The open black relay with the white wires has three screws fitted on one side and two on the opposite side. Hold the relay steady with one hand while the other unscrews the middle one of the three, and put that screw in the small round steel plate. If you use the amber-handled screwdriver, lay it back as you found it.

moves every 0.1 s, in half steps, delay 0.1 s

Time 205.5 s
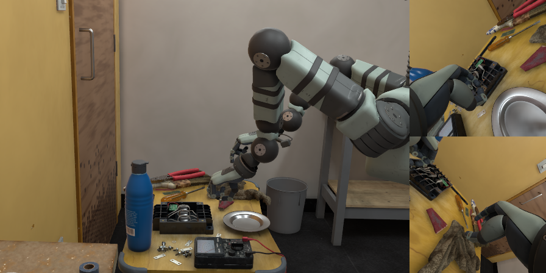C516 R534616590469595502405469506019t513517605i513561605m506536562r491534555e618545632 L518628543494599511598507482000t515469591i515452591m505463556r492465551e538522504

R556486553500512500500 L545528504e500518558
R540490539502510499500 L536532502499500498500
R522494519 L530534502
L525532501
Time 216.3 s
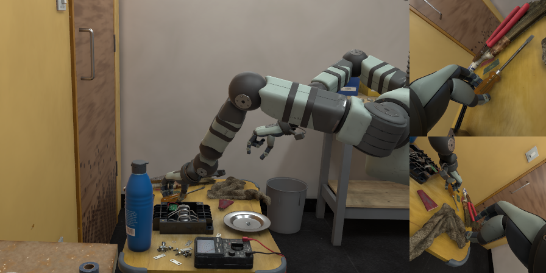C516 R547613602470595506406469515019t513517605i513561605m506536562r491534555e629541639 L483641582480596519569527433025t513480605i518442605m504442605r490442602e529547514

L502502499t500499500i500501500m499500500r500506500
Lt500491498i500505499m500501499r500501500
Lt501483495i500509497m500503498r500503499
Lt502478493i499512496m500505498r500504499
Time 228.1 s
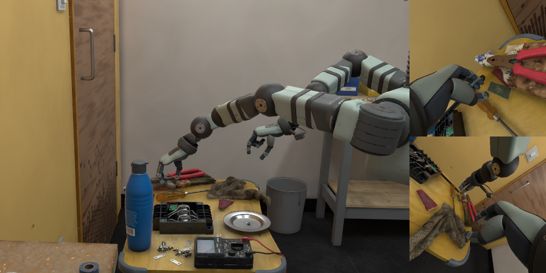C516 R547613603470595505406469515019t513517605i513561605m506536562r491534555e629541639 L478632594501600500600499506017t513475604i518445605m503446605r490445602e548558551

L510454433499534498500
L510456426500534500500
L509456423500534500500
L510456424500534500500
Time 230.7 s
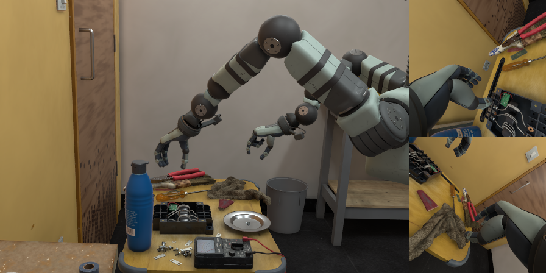C516 R547613602470595506406469515019t513517605i513561605m506536562r491534555e629541639 L483606557501600500589500454044t512489604i518432605m503432605r490432602e543515503

hold
hold
hold
hold
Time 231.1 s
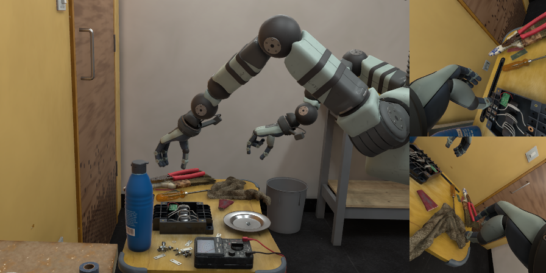C516 R547613602470595506406469515019t513517605i513561605m506536562r491534555e629541639 L484606557501600500589500454044t512489604i518432605m503432605r490432602e543515503

done
